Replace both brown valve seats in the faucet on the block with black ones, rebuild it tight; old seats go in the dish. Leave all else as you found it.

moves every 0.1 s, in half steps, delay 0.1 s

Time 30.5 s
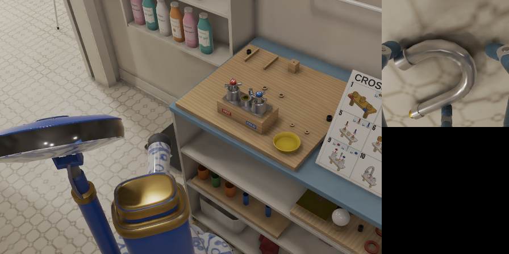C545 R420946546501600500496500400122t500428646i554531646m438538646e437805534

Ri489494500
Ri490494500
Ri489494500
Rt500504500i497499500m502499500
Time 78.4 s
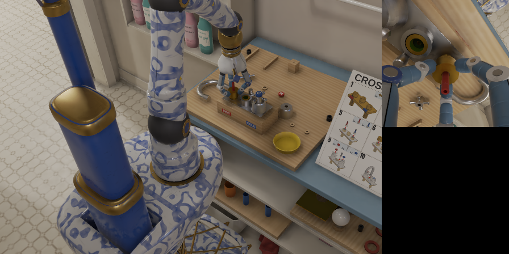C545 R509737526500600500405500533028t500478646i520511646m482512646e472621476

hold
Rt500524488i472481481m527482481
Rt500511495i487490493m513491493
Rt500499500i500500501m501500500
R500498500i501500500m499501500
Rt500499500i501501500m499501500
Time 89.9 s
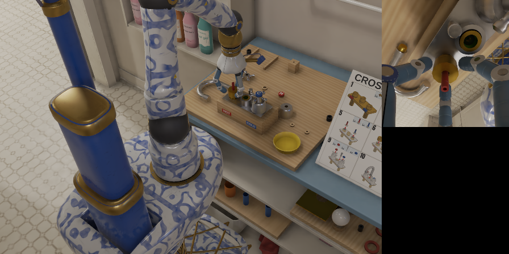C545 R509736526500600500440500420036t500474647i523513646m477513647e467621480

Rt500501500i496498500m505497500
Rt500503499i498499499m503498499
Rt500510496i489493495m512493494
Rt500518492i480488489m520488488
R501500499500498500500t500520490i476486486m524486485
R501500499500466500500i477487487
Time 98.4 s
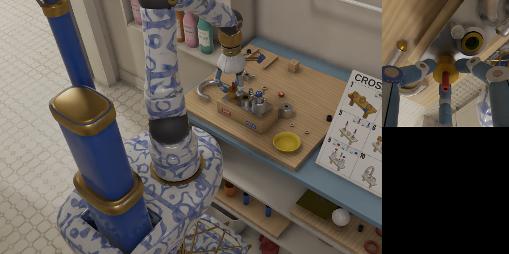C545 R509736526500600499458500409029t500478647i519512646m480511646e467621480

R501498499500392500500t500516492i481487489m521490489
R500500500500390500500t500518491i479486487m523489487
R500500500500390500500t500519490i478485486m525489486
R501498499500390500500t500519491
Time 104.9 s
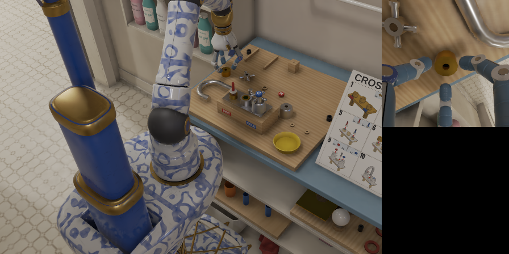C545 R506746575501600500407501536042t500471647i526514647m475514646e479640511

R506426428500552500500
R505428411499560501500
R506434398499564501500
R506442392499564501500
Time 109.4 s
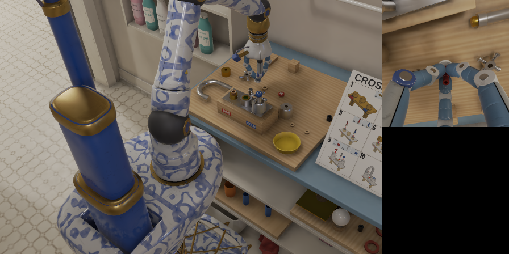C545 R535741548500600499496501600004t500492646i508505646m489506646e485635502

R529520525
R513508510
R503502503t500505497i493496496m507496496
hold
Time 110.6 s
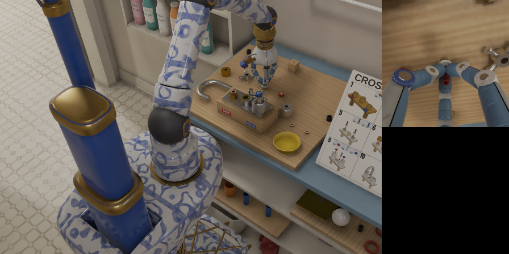C545 R538752551500600499496501600004t500491646i508505646m489506646e489641508

R500502500
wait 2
Rt500503499i496498498m504498498
Rt500500501i499500500m501500500
Rt500499500i501500500m499500500
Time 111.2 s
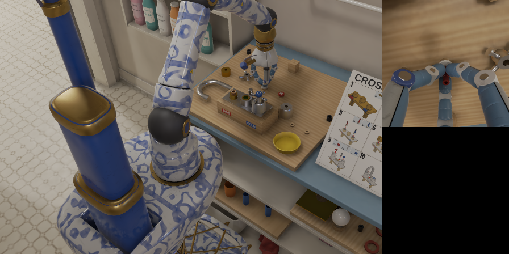C545 R538752551500600500496500600005t500491646i508505647m489506646e489641508

Rt500498500i501501500m499501500
Rt500498499i502501499m498501499
Rt500497500i502502500m498502500
Rt500491500i508505500m493504500
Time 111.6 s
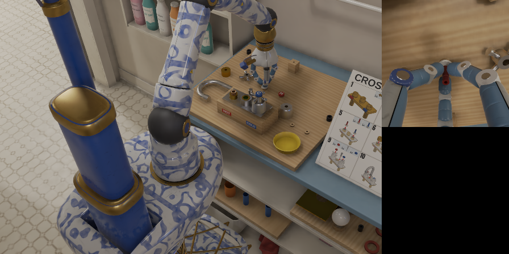C545 R538752551500600500496500600010t500488646i510506646m487507646e489641508

Rm495504500
Rm497502500
hold
R500486500t500499500
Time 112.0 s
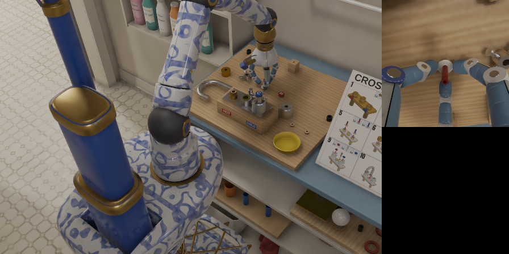C545 R538752551500600500496500600025t500480646i517510647m482510646e489641508

R500462500
R499440499
R497430497
R486434486
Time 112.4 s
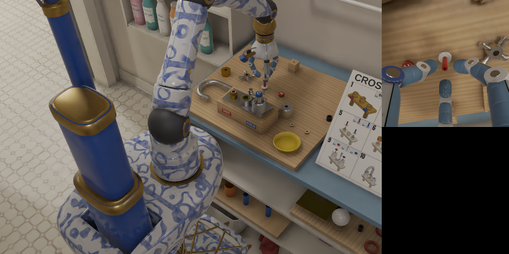C545 R538740551501600500496500600025t500479646i518511647m482510646e486636503

R463448467
R438462446
R419470431500502500500
R414480422
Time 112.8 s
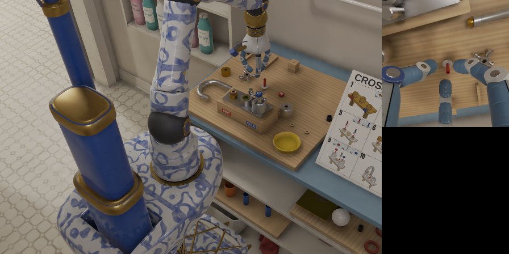C545 R526731540501600501496499600025t500479646i518511647m482510646e477626489

R414490422
R428504436
R451520459
R476532479
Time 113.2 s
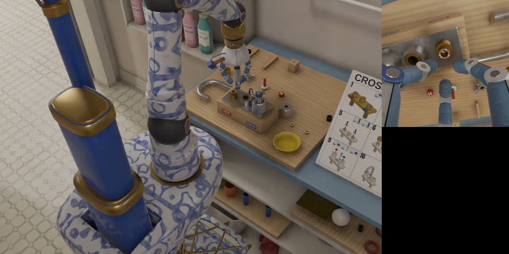C545 R510732526501600501497499600025t500479646i518511647m482510646e470620475

R491534492
R499526499
hold
hold
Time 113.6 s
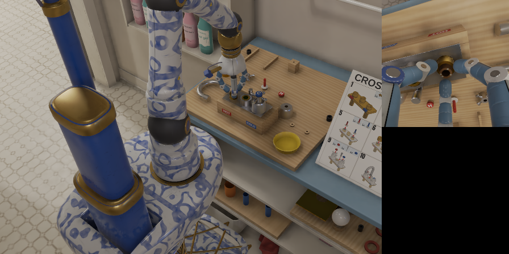C545 R509737526501600500497500600025t500479646i518511647m482510646e471621477

hold
Rt500505500i496497500m503498500
R501500501499500501500
Rt500505500i496497500m504498500
Rt500505500i495497500m504498500
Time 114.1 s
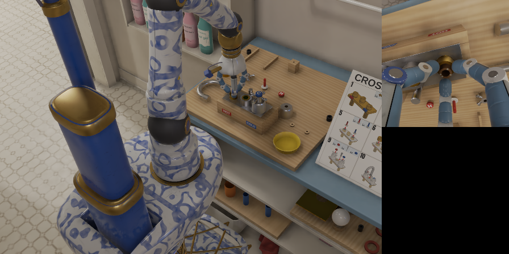C545 R510737526500600500497500600018t500484646i515508647m485509646e471621478

Rt500505500i495497500m504498500
Rt500499500i499500500m504498500
Rt500503498i496497497m503498498
R500498500t500507496i491495494m507496495
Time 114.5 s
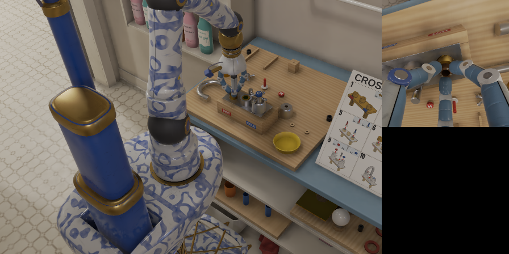C545 R510737526500600499497501600014t500485647i513508648m487508647e471621478

R500480500t500509496i490494494m508496495
R503460497t500508497i491495496
R512444484t500507497
R525436468i491495495m508495496
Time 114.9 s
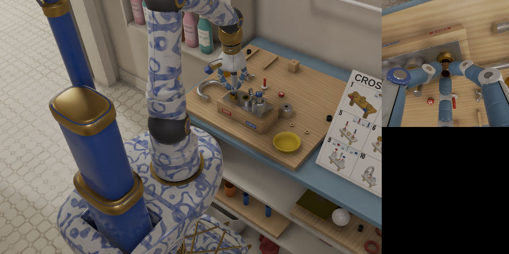C545 R510731525500600500496501600012t500487646i512507647m487508646e470620472

R544440445t500508496i489494494m509494495
R561452428t500509496i488493493m510493494
R572472417t500509495i488493493m511493494
R573492412
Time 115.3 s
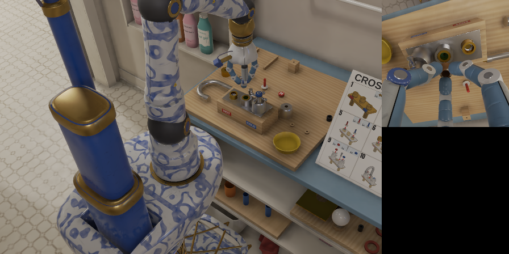C545 R521719512500600500497500600012t500487646i512507646m487507646e469618462

R572514411
R570534412t500509496
R566556419
R559570430
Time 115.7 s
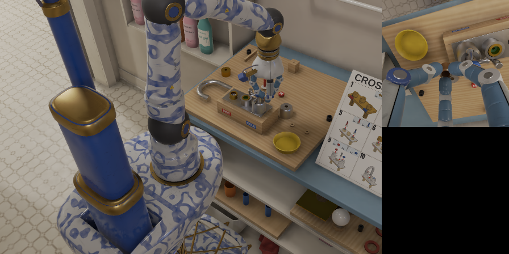C545 R536724493499600500497500600012t500487646i512507646m487507646e474619466

R547578442e556520560
R534578455
R522562471
R514546483
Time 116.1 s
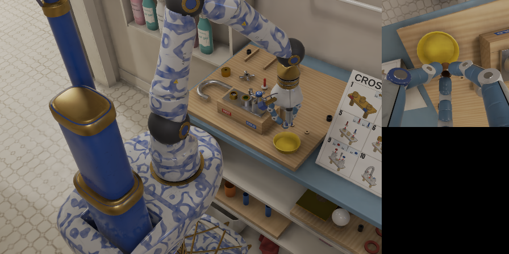C545 R545740482499600500496500600012t500487646i512507646m487507646e486624477

R506524494
hold
hold
hold
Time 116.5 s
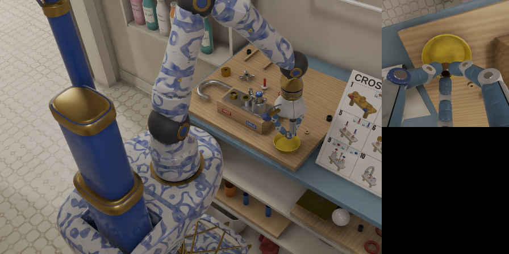C545 R547744480500600500497500600012t500487646i512507646m487507646e488625478

R493522496492500514500
R486542495484500526500
R491544497486502520500
R496534499
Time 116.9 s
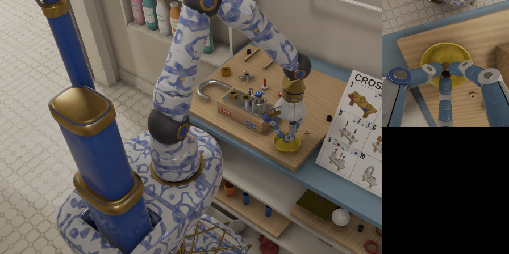C545 R545750480488599492496507600011t500487646i512507646m487507646e496631486

R497520497
hold
R500500500
hold
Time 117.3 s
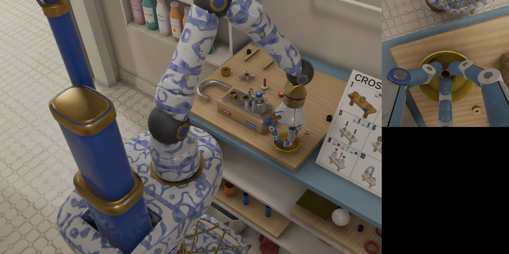C545 R544754479486599491497508600012t500487646i512507646m487507646e498632487

Rt500507497i491495496m509495496
Rt500502499i497498499m503498499
Rt500499500i501500500m499500500
Rt500499500i501501500m499501500
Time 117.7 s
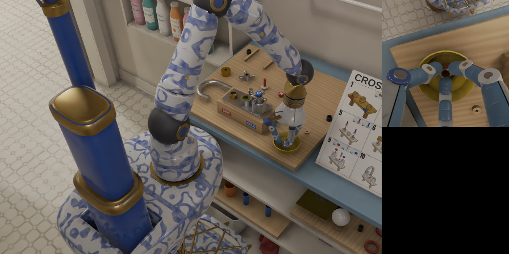C545 R544754479487599491497508600013t500486646i512507647m487508646e498632487

Rt500499500i501501500m498501500
Rt500498500i501501500m498501500
Ri501501499
Ri502501500
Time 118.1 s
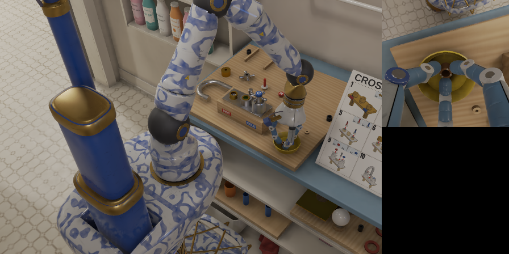C545 R544754479487599491497508600017t500484647i514508647m485509646e498632487

R500496500t500499500
R500482500t500499500
R500470500t500499500
R500478500
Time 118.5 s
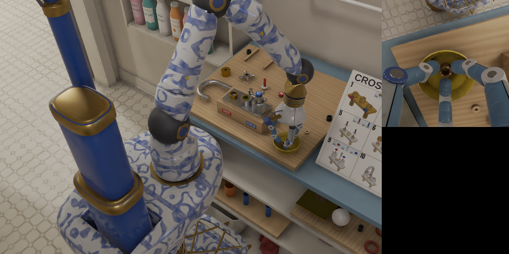C545 R544751479487599491497508600020t500482647i515509647m484509646e496630486

hold
hold
hold
R499476513t500497500i502502500m498501500
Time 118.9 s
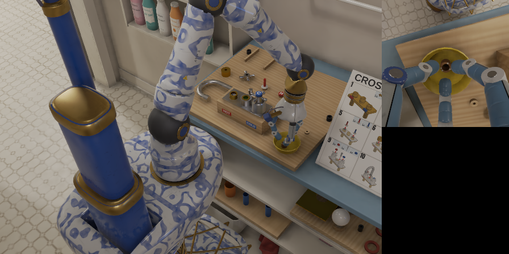C545 R544749479487599491497508600020t500482647i516509647m484509646e495630485

R498450528t500492500i507505500m493504500
R494430547500502500500t500491500i509505500m492505500
R493418562501504499500t500493500i507504500
R492414575501504499500
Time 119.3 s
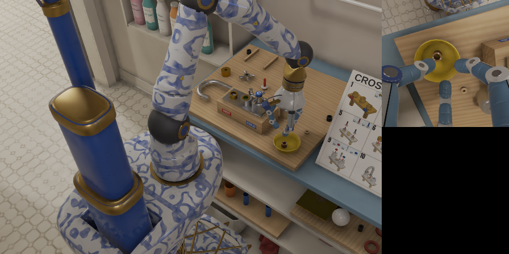C545 R543737487487599492498508600035t500474647i522513647m478513646e486625482

R490418585501504499500
R491426596503504497500
R488434602503506497500
R487444609503506497500e488506530
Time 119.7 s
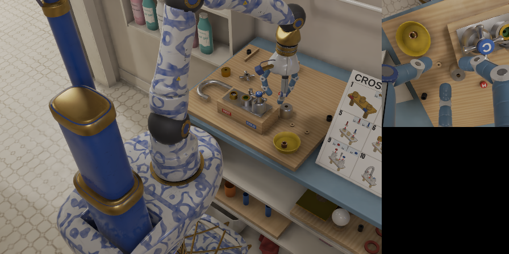C545 R541720506490599493501507600040t500472647i525514647m476514646e480624481

R487456615503506497500e491512541
R487468618504508496500
R487478620506508497500
R487488623506508497500
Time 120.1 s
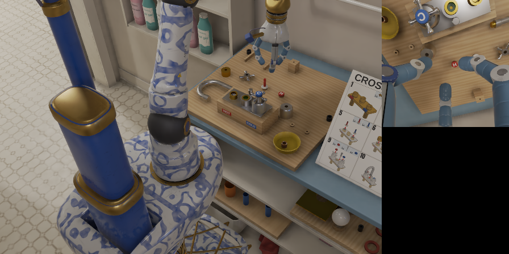C545 R539711531493600495507505600040t500472647i525514647m476514646e479627491

R486500625504508496500
R485512622504506496500
R485522619506506494500
R487534618506508494500
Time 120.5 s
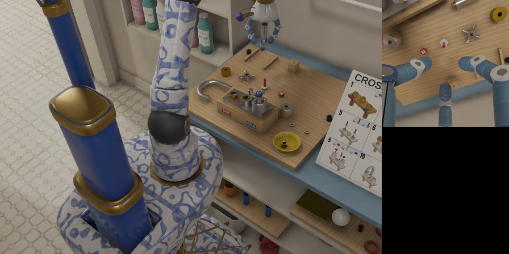C545 R536711558495600497513503599040t500472647i525514647m476514646e481636506

R487544615506508497500
R488556611506506497500
R489566603506504494500
R489576598507504496500
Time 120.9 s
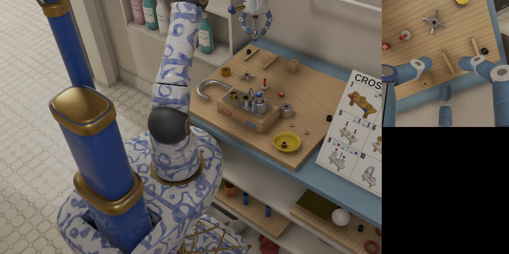C545 R533721583498600499518501598040t500472647i525514647m476514646e484652521

R490584591506506497500
R492588578
R493586565504502499500
R495572545504502499500
